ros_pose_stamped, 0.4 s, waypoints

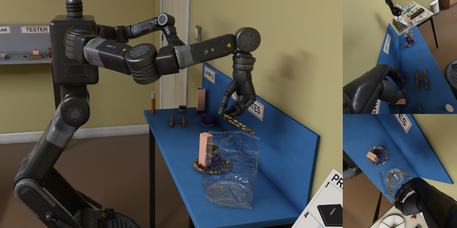R 421 -589 293, -65 -19 -73, 72 16 -68, 3, tips 15 38 124, 23 58 125, 7 56 126, -10 40 63, -21 39 57. L 450 200 284, 0 0 -100, -34 94 0, 14, tips 15 -32 125, 24 -62 125, 6 -61 125, -10 -40 66, -21 -39 60. Base. Camera 41 -1552 648, 21 92 -33, 98 -22 1
right_pose: {position: {x: 0.4212, y: -0.5886, z: 0.2932}, orientation: {x: -0.576, y: -0.731, z: 0.296, w: 0.212}}
right_gripper: {position: 0.0034}
right_thumb: {thumb_x: 0.0150, thumb_y: 0.0383, thumb_z: 0.1242}
right_index: {index_x: 0.0235, index_y: 0.0577, index_z: 0.1250}
right_middle: {middle_x: 0.0068, middle_y: 0.0558, middle_z: 0.1255}
right_ring: {ring_x: -0.0098, ring_y: 0.0404, ring_z: 0.0631}
right_little: {little_x: -0.0210, little_y: 0.0392, little_z: 0.0570}
left_pose: {position: {x: 0.4500, y: 0.2005, z: 0.2835}, orientation: {x: 0.171, y: -0.985, z: -0.001, w: 0.001}}
left_gripper: {position: 0.0144}
left_thumb: {thumb_x: 0.0150, thumb_y: -0.0321, thumb_z: 0.1246}
left_index: {index_x: 0.0236, index_y: -0.0616, index_z: 0.1252}
left_middle: {middle_x: 0.0063, middle_y: -0.0614, middle_z: 0.1252}
left_ring: {ring_x: -0.0098, ring_y: -0.0403, ring_z: 0.0661}
left_little: {little_x: -0.0208, little_y: -0.0387, little_z: 0.0598}
base: {forward: 0.0000, left: 0.0000, turn_left: 0.000}

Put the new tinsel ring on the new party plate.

right_pose: {position: {x: 0.4211, y: -0.5868, z: 0.1302}, orientation: {x: -0.567, y: -0.738, z: 0.315, w: 0.187}}
right_gripper: {position: 0.0000}
right_thumb: {thumb_x: 0.0151, thumb_y: 0.0414, thumb_z: 0.1233}
right_index: {index_x: 0.0232, index_y: 0.0564, index_z: 0.1246}
right_middle: {middle_x: 0.0065, middle_y: 0.0537, middle_z: 0.1242}
right_ring: {ring_x: -0.0099, ring_y: 0.0405, ring_z: 0.0635}
right_little: {little_x: -0.0211, little_y: 0.0392, little_z: 0.0573}
left_pose: {position: {x: 0.4503, y: 0.2005, z: 0.2834}, orientation: {x: 0.171, y: -0.985, z: 0.000, w: 0.001}}
left_gripper: {position: 0.0146}
left_thumb: {thumb_x: 0.0150, thumb_y: -0.0322, thumb_z: 0.1246}
left_index: {index_x: 0.0236, index_y: -0.0614, index_z: 0.1251}
left_middle: {middle_x: 0.0063, middle_y: -0.0616, middle_z: 0.1253}
left_ring: {ring_x: -0.0099, ring_y: -0.0407, ring_z: 0.0659}
left_little: {little_x: -0.0205, little_y: -0.0386, little_z: 0.0597}
base: {forward: -0.0001, left: 0.0001, turn_left: 0.000}
